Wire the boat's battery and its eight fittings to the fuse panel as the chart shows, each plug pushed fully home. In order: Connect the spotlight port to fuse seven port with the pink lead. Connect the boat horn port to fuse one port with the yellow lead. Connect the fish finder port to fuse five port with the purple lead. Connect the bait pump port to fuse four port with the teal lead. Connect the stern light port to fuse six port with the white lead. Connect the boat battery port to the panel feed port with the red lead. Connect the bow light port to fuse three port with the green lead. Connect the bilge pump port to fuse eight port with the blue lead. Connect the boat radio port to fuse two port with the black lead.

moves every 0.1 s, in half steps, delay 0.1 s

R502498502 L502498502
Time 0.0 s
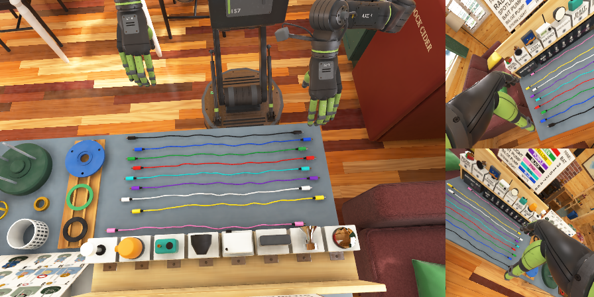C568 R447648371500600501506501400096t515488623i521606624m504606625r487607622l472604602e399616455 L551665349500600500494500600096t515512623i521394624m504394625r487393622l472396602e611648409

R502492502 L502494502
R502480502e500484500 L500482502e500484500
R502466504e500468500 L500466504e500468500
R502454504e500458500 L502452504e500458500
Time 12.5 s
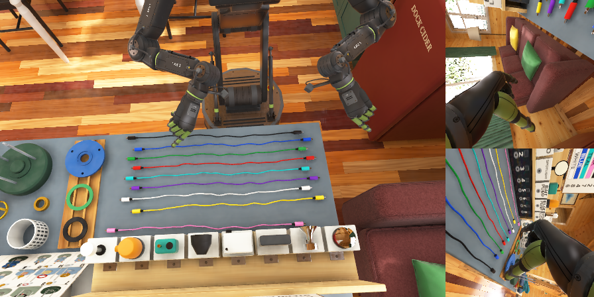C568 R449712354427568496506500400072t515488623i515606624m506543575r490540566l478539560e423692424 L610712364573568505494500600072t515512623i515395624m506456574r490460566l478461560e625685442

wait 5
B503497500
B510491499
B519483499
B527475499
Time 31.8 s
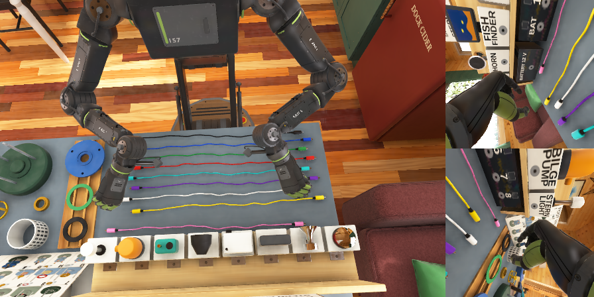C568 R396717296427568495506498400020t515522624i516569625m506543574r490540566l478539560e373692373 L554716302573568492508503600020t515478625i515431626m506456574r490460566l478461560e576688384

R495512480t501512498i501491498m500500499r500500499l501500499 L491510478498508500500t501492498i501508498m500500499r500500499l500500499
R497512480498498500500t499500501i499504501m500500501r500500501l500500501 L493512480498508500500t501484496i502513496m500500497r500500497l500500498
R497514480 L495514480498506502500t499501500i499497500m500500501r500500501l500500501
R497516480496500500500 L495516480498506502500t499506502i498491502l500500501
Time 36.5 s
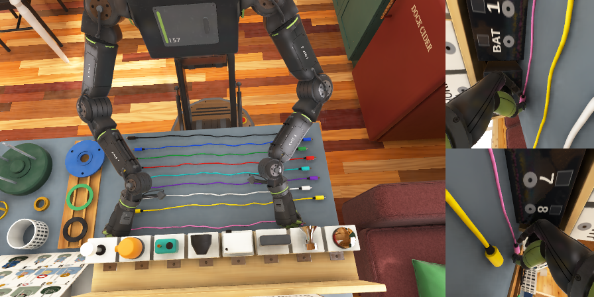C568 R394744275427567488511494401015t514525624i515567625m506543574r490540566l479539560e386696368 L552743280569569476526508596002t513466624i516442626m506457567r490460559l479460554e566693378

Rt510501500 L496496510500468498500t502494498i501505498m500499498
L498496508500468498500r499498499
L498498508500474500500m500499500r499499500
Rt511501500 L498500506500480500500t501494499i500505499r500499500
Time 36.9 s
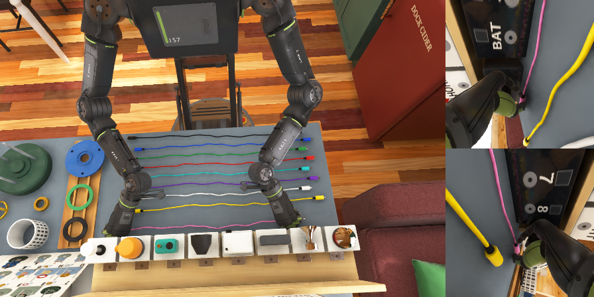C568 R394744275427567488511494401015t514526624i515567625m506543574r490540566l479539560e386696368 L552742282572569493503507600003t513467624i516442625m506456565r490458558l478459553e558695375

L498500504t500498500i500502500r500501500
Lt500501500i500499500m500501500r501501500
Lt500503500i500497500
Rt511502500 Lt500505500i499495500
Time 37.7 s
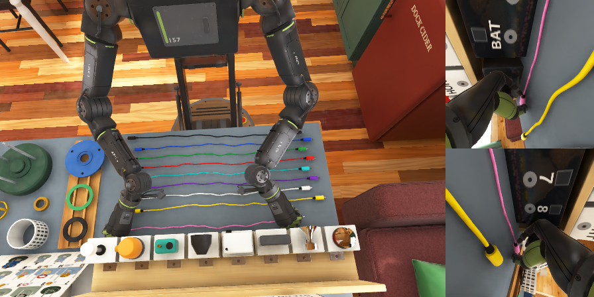C568 R394744276427567488511494401015t514526624i515567625m506543574r490540566l479539560e386696368 L552743283573568497497507600012t514472624i515435626m507456567r490459561l478460556e555696374

Lm500500505r500500502l500500502
Lt502500500r500500502
L500502502m500500502r500500502l501500502
L500504502t502499500r500500502
L500506502r500500502
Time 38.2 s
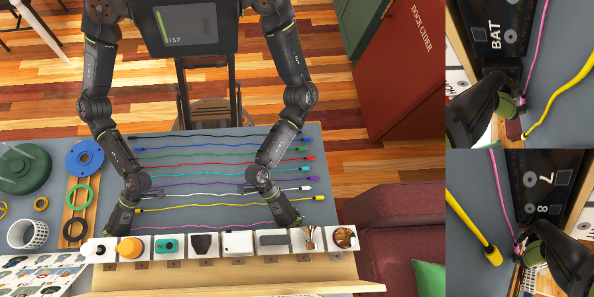C568 R394744276427567488511494401014t515526624i515567625m506543574r490540566l479539560e386696368 L552743283573568497497507600012t514472624i515434626m507457573r490460564l479461558e555696374

Lt503499500r500500502l500500501
hold
Lt505500501
hold
L502502500t506499501
R502506502t506507500i500494500 L502500502t504494500i500506500
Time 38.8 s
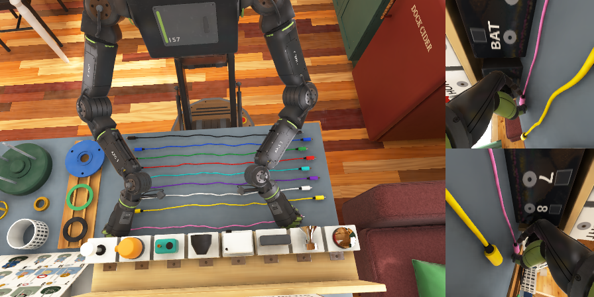C568 R394744276427567488511494401014t515526624i515567625m506543574r490540566l479539560e386696368 L551743283573568497497507600012t513472625i515434626m507457574r490460566l479461560e555696373

Rt502503500i500498500l500500499 Lt503493500i501506500
Rt501508498i501493498m500500498r500500499l500500498 Lt502492500i501507500
Rt502514497i501489497m500500497r500500497l501500497 Lt502495499
Rt503516496i501488496m500500497 Lt502493498i501507498r500500499
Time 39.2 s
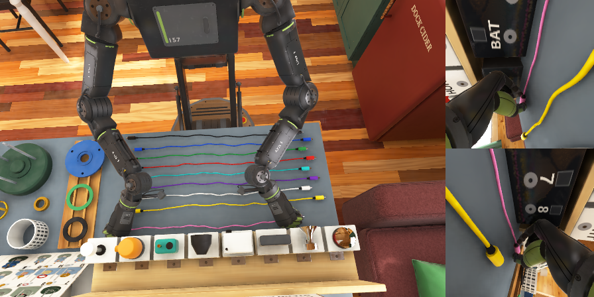C568 R394745276427567488511494401008t513529624i516561624m506543573r490540565l478539559e386696368 L552743283573568497497507600004t513467625i516440626m507457574r490460566l479461560e555696374

Rt503511497m500500497r500500497l501501497 Lt503489496i502511496m500500497r500500497l500500498
Rm500500497r500500497 L500500502t503486496i502514495l501500497
Ri501492498m500500497l501500498 Lm500500497r500500497
Rm500500497r500500497l500500498 Lt503487496m500500497r500500497l501499498
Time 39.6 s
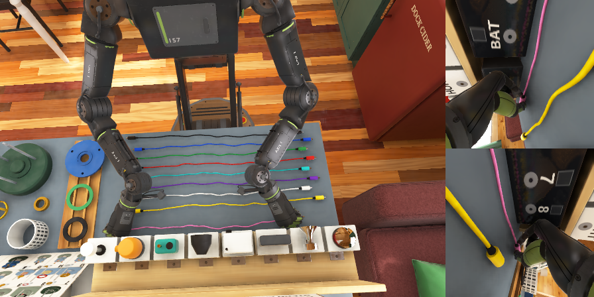C568 R394745275427567488511494401002t513534623i516559624m506544569r490540561l479540555e386696368 L552743283573568497497507600002t513466624i516442625m507456571r490460563l479461557e555696374

Rm500500497l500500498 Lm500500497r500500497l501500498
Rt503509498i502491497m500500497r500501497l500500498 Lm500500497r500500497l500500498
R500496506t503510498m500500497l500501498 L500496504
R500492508e490494500 L498490506m500500497r500499497l500500498
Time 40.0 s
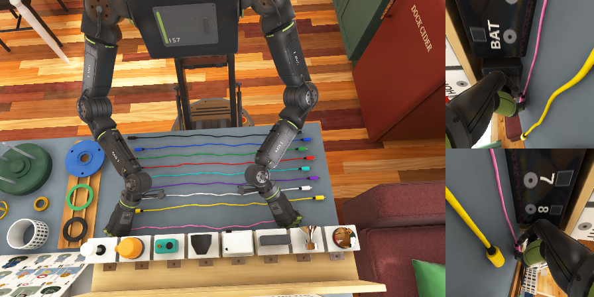C568 R394745276427567487511494401002t513534623i516558624m507544566r490541558l479540553e386696368 L552743283573568497497507600002t513465624i516442625m507456568r490460560l479460555e555696374

R500484512500498498500t502508498i501492498m500501498r500501498 L498482510t503489497i502511496m500500497l500499498
R501474516500496498500t501504499i500496499l500501499 L493476516500502500500t502493498i501507498m500500497r500499498l500499498
R505472528500490498500t501503499i500497499m500501500r500502500l500501500 L487474526500508500500t502495498i501506498m500499498r499499499
R507474538502484494500m500500501r500501501l500500501 L483474535500514500500m500499500e531496519
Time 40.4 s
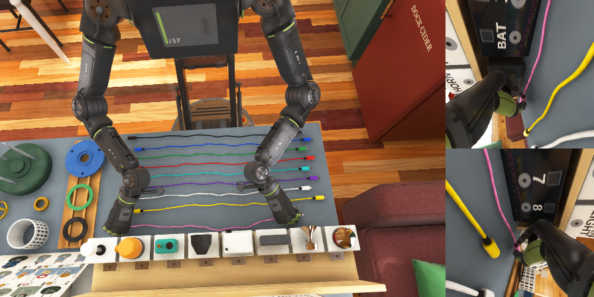C568 R395741278428568486514494401003t514534624i516559625m507545563r490542556l478541551e382695369 L550740286573569496499507600002t514466624i516442625m507456565r490459557l479459552e557696375

R508478550504476492500i500496499m500500502 L477478545500518498500r500499501
R510480556504472492500t501506499i500495499m500500501 L470482551500522498500t501492498l500500501
R512484560504468490500t501507498i501493498r499500499l501500499 L466484555502526500500t501491498i501507498r500499500
R512484560504466490500t501508498i501492497m500500499 L466484553502528500500t501490497i502508497m500500499l500499499
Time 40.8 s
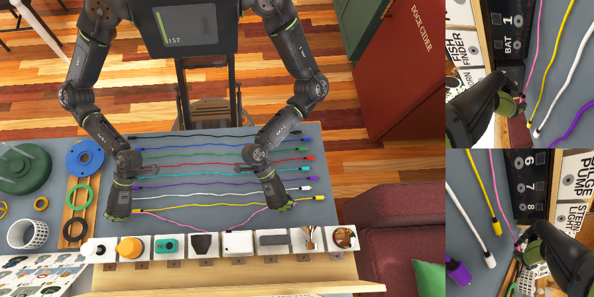C568 R397737289436573475532495405003t514534624i516559625m507545565r490542558l478541553e370693378 L545735295572568485514507599003t514467624i516442625m507455565r490458558l478459553e564696382

R512478552506466492500t501509497i501491496m500500498l500501499 L464478547502528500500t501489497i502510497r500499498
R515472542506468492500t501510497i501490497r500501499 L463470539502528500500t501488497i502511496m500500498
R517464529506470492500 L459458527502532498500t501487496i501512495
R517456519506470494500t502511497i502490497 L455450517502534498500t502489497i501511496
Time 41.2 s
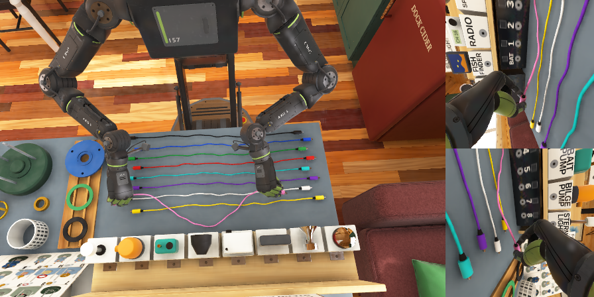C568 R401732299449578463554496416002t513534624i516558625m507545563r490543556l478542551e357686387 L536730304567568470536506593002t514466624i517442625m507455563r490457556l478458551e572694388

R518448511506470496500i502489496 L454440510502534500500t502490497i501509497e520472487
R520446507506470496500 L452436504502534500500t502491498i501507498e519470481
R520444503504470496500 L450434502502536500500t502493498i501507498m499500501e515470478
R520448505504472498500t501510497i501491497 L452436502502536500500t502494499i501506499r500501501e513472478
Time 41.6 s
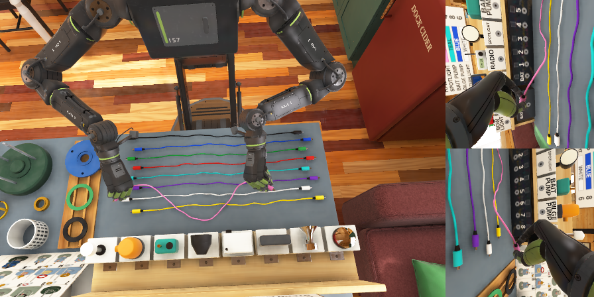C568 R406721301461581456572498431002t514534624i516558625m507545563r490543556l478542551e350676387 L525717305557568454559504580003t513466624i516442625m507455563r490457556l478458551e576689386

R520454505502472500500t501509498i501492498 L448440502502534500500i501507498m500500502l501501501e507474474
R524464503502472500500t501505499i501496499 L444448502502534500500
R528476501502476500500m500500501r500499501l501499501 L436458500502536500500t501494498i501506498r499500501
R532486501500478500500m500500502 L430470500502536500500t501492498m500501501l500500501
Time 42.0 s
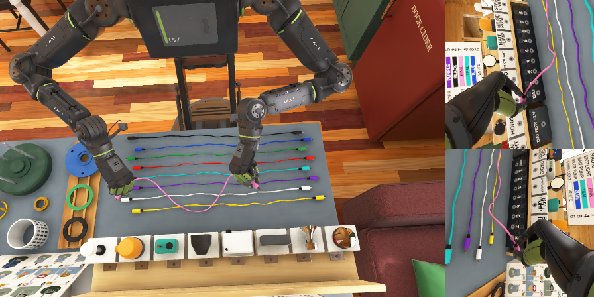C568 R411713301470582450585499447003t513534624i516558625m507545563r490543556l478542551e347668385 L512705305544568441579503562003t514467625i516442625m507455565r490458557l479459552e578683381

R534494501498478500500r500499502 L426478498502536500500t501491497i501507497
R534502501500480502500 L424482498502536500500t501490497i501509497m500500499r500500499l500499499
R536504499498480502500 L422484497502536500500t501489497i501510497m500499498r500499498
R536506497498480500500 L426484496500534500500t501488496i502511496
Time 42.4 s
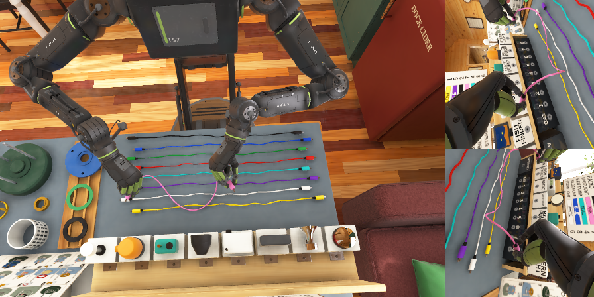C568 R418712300478581446592500461003t513534624i517559625m507544565r490542558l478541552e348668382 L494700303527569432593501538002t514466624i516442625m507456565r490458558l478459552e573681373

R530514493496478502500 L436490488500532500500t502487496i502513496l500500499
R525522485494476502500 L449498480502528500500m500500499
R517536473492474502500 L467506471502522500500
R511546462490472502500 L483514461500518500500i502512495
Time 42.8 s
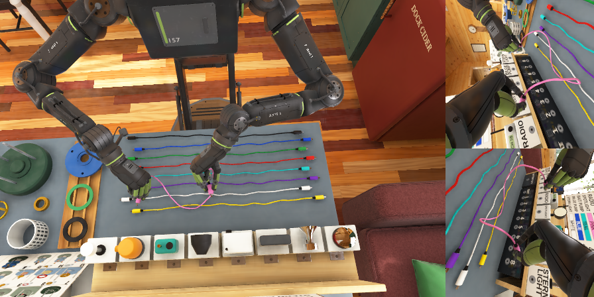C568 R425717297487579440598499478003t513534624i517558625m507544565r490542558l478541552e351670379 L480699299512569429599500516002t513466624i516443626m507455563r490457556l478458551e567679365

R507556456488470502500t501506498i500494498m500500501l500500501 L496520454500514502500
R502558450486472502500 L502522450500512502500
R500552450486476502500t501507498i501493498r500500499 L504522452500508500500
R500540454488482502500t501508498i501492498m500500499r500501499l500500499 L503518456500506500500t502491497i501508497r500500499
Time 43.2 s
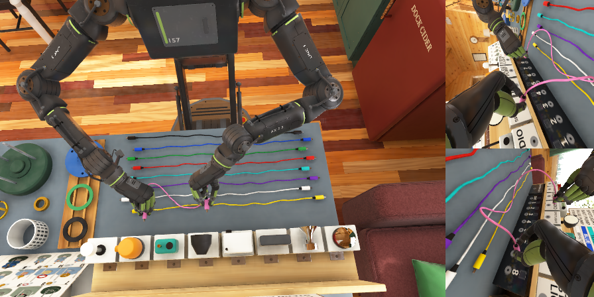C568 R426730286500574432600500499003t513534624i516558625m507544565r490542558l478541553e355671373 L479704288504569428600500506002t513466624i516443625m507455563r490457556l478458551e565676362

R501528462492488502500t501507498i501493498m500500498r500501498e529520477 L503514464t502494499i501505499r500501500
R503516472496492500500t501505499i500496499m500500499r500500499e525518483 L505508472500502502500m500500501r500501501l501500501
R503506484m500500501r500500501l501500500e518512489 L503504484m500501502
R502500492l501500501e512508492 L502502492r500500502l501501502
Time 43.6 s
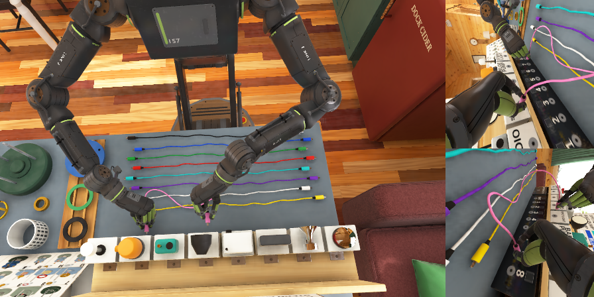C568 R426736278505570429600500508003t513533624i516558625m507544564r490542557l478541552e361674368 L479707280502570428600501504003t513467625i516442626m507455563r490458557l478458551e563674359

Rr500500501
L500498502
R502498502 L500496502
hold
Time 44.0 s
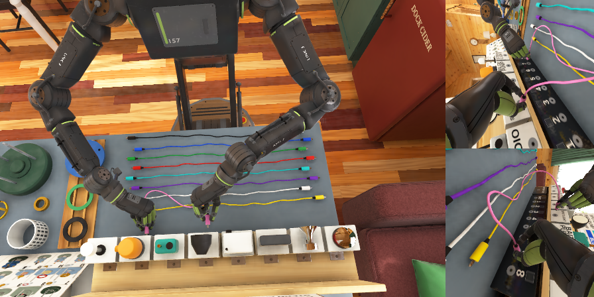C568 R426736277505570429600500508003t513533624i516558625m507544565r490542558l479541553e362675367 L479708280502570428600501503003t513466625i516442626m507456565r490458558l479459553e562674359

hold
hold
hold
R504496502
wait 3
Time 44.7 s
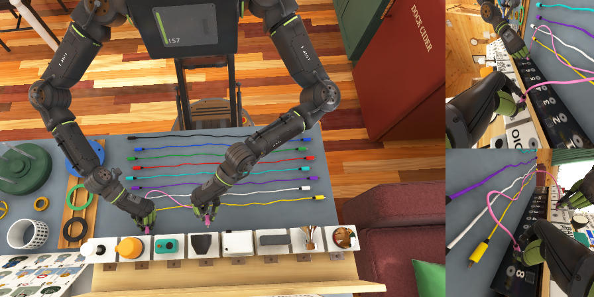C568 R427736277505570429600500508003t513533624i516558625m507544565r490542558l479541553e362675367 L479708279502570428600501504003t513466625i516442626m507456565r490458558l479459553e562674359

R508502498498502502500t501509498i501492497 L496498494502502498500t501490497i501509497m500500501
R514504494496502504500t502512496i502489495m500500499r500500499l500500499 L492498486t502487495i502512495m500499500r500500499l500499499
R512504492r500500498 L494500486502502498500t502486495i502513495m500499499r500499498
R508502492t502514496i502488496m500500498r500501498l500501498 L496502490t502485495i502513495m500499498l500499498
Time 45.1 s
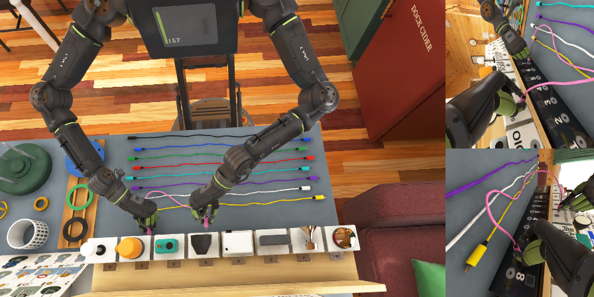C568 R428737276504569428600502507002t513534624i516557624m507544565r490542558l478541553e363675366 L478708277502571429600500503002t513466624i516443625m507455565r490458558l478459552e561673357

R506500494 L496500492
R504500494m500501499 L498498494t503486496r500500499
R502498494 L500496496e496492494
R502494494t502515495i502487495 L502496496e498492496
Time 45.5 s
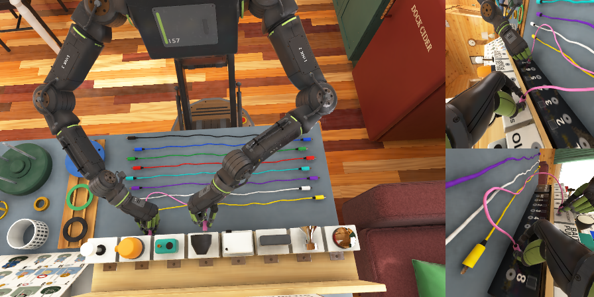C568 R429738274504569428600502507002t513534624i516557625m507545563r490543556l478542551e365676364 L477708275502571430600499502002t513466624i516443625m507455563r490457556l478458551e559672356

Rt502518494i503484494 Le498496498
Rt502520492i503482492
Rt503523492i504479491
Rt503525490i504477489 Lt503484495i502514495m500500499
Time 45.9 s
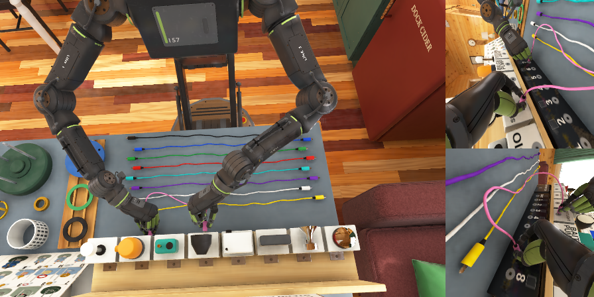C568 R429737274504569428600502507002t513534624i516557625m507545563r490543556l478542551e366676364 L477708275502571430600499502002t513466624i516443625m507455563r490457556l478458551e559671355

Rt504529488i505474487 Lt503479493i503519493
R502496496t504530487i505473486 L502498498t504475491i504523491
R504496496m500500499 L502500496t504473489i505526488
R504496492 L502500494t505470487i506528486
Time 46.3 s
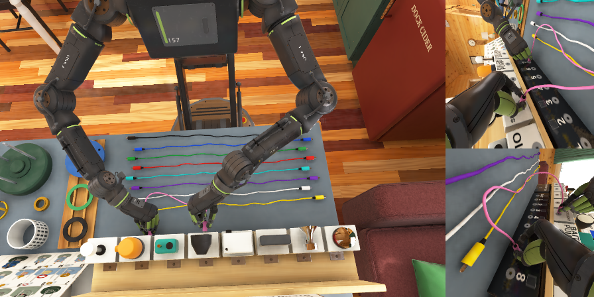C568 R429737274504569428600502507001t513535624i517556625m507545563r490543556l478542551e366676364 L477708275502571430600499502001t513465624i516443626m507455563r490457556l478458551e559671355

R504496490 L504500492t505469486i505529484
R504494488 L504500490
R502494486 L504500488
R503494484 L506500486i505528485
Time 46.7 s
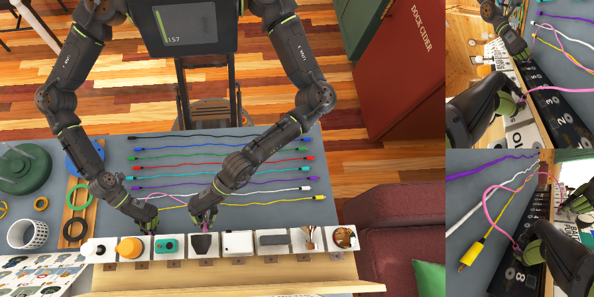C568 R429737273504570428600502507001t513535624i517556625m507545562r490543556l478542551e367677364 L477708274502571430600499502001t513466624i517444625m507455563r490457556l478458551e558671355

R503494482 L507500484
R501494480 L507500482
R501496478 L509500478
R501496476498502500500 L509502476
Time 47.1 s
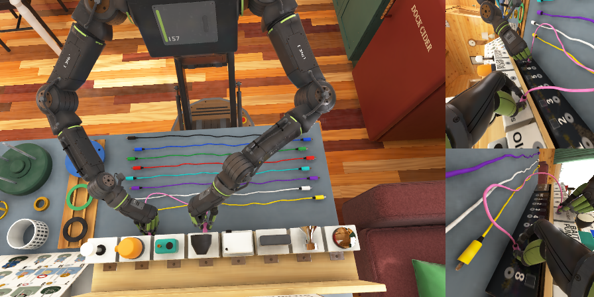C568 R429737273504570429600502507001t514535624i517556625m507545562r490543556l478542551e368677363 L477708273501571430600500502001t514465624i517444625m507455563r490457556l478458551e558671354

R499496476 L509502476498498500500
R499496480 L509502480
Rt504530486
hold
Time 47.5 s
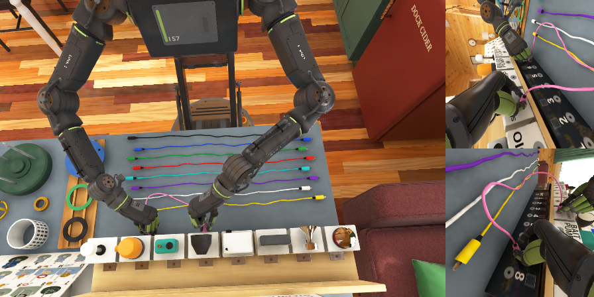C568 R429737272504570429600502507001t514535624i517557625m507545562r490543556l478542551e369677362 L477708272501571430600500502001t515465624i516443625m507455563r490457556l478458551e557671354

hold
R500496488 L506500490
R500498494 L502498496
R502498498 L500498498
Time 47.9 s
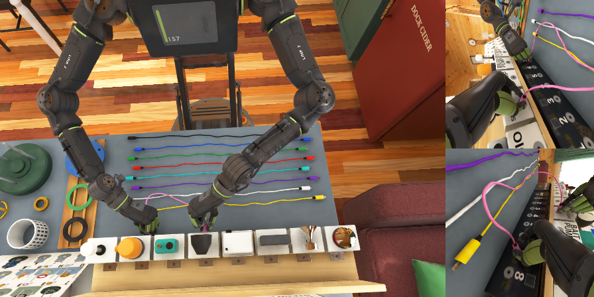C568 R429737272504570428600502507001t515536624i517557625m507545562r490543556l478542551e368677362 L477708272502571429600500502001t514465624i516444625m507455563r490457556l478458551e557671354

R502498500t503522491i503479490 L500498502t503476491i504523490
Rt501508498i501493498 Lt501491498i501508498
Rt501499500i501501500 Lt500501500i500499500
Rt501497500i501503500 Lt500503500i500497500
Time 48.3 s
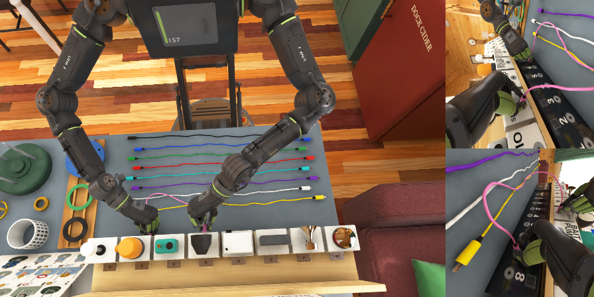C568 R429737272503570428600502506002t514534624i516558625m507545562r490543556l478542551e367677363 L477708273502571429600500502003t514466625i516443626m507455562r490457556l478458551e557671354

Rt500496500i500505500 Lt500504499i499495499
Rt500494500i499507500m500499505r500498503l501498502 Lt501506499i499492499m500501505r500501502l500502504
Ri498505500m500498507r500499503l501497503 Li499493500m500501504r500502506l500501503
Rm499499508r500498507l501498506 Lt501502500i500496500m499501507r500501504l501502506
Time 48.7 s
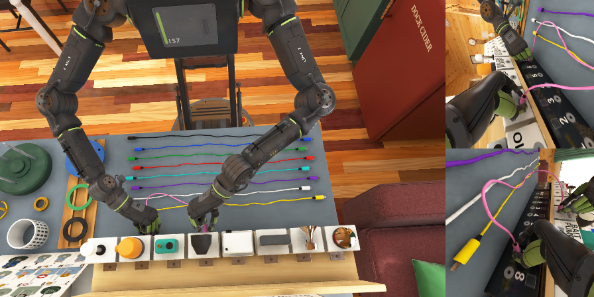C568 R429737271503569428600502506010t515529624i517564625m507544565r490542558l479541552e368677363 L477708272502571429600500502011t515472624i515436625m507456565r490458557l478460553e557671354

Rt500499500m499500506l500499505 Ll501501504
Rm499500505r500500504 Lm499499504r500500502l500500503
Rm500500502r500500502l500500502 Lm500500502l500500502
Rm500500502r500500502l500500502 Lm500500502r500500502
Lm500500502r500500502
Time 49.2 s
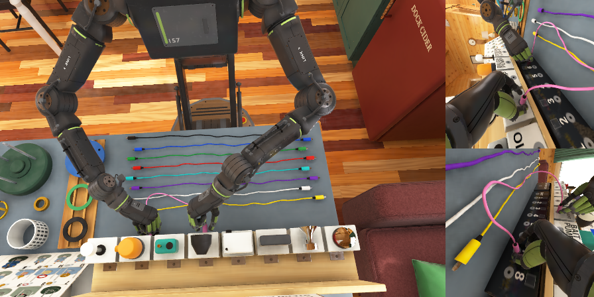C568 R429737271503569428600502506013t515527624i515566625m506543573r490541564l479539558e367677363 L477708272502571429600500502013t515472624i516434625m506456571r490459562l478461558e558671354

R502496504r500499501 Lm500500502r500500502l501500501
R502494506 L500494506m500500502r500500502
R500492510 L500492510
R499488516 L501488516m500500501r500501501
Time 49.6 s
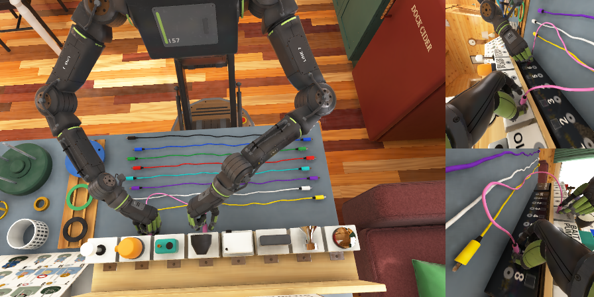C568 R429737272503569428600502506013t515527624i515566625m506543574r490540566l478539559e367677363 L477708273502571429600500502013t515472624i516434625m506456573r490459565l479461559e558671354

R499480524500502500500 L503484524500498500500r500501501
R497468536500506500500 L503478538500494500500
R494456548500508500500 L502474548500490500500
R494446556500512500500 L506472554498486500500
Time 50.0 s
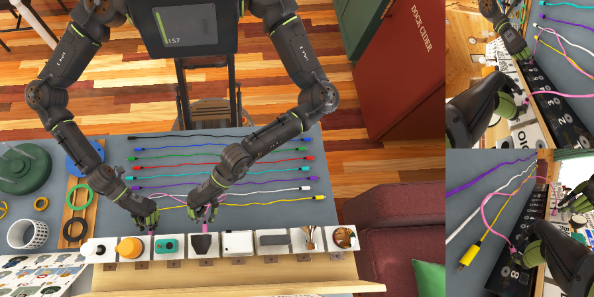C568 R428732278501569428600502503013t515527624i515566625m506543574r490540566l478539559e362672366 L477704279504571429600499505013t515472624i516434625m506456574r490460566l479461559e560671356

R494442560500514498500 L506470560498482500500
R492440562500516498500 L510470562500480500500
R490442562500518500500 L516470563498478502500
R490450556498520500500 L528480557498474502500
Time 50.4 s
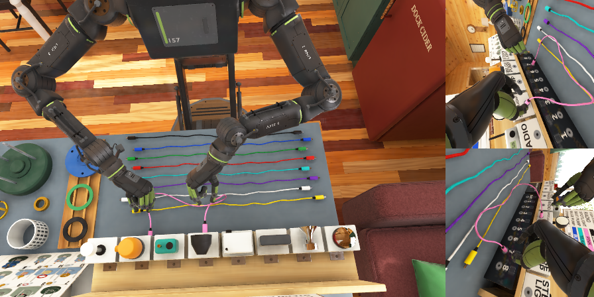C568 R426719291494569428600501493013t515527624i515566625m506543574r490540566l478539559e352668375 L479698292513570430598500519012t515472624i516434625m506456574r490460566l479461559e564675360

R492462548498522500500 L542490549498472500500
R495476538500522500500 L557502540498468500500
R493488528500524500500 L571514530498466500500
R493494524498524498500 L579520527500464500500
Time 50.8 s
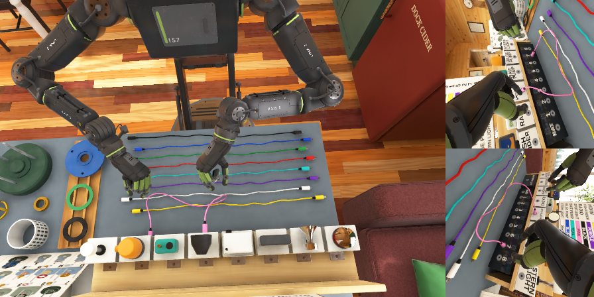C568 R423712300482568429597501476013t515527624i515566625m506543574r490540566l478539559e349670383 L490697302528569433591502541012t515472624i516434625m506456574r490460566l479461559e568679366

R495498522498524498500 L581522525498464500500e533508537
R493500518498524500500 L581522521498464500500
R494502512498524500500 L584522515498464500500
R494504502498524500500 L586524505498464500500
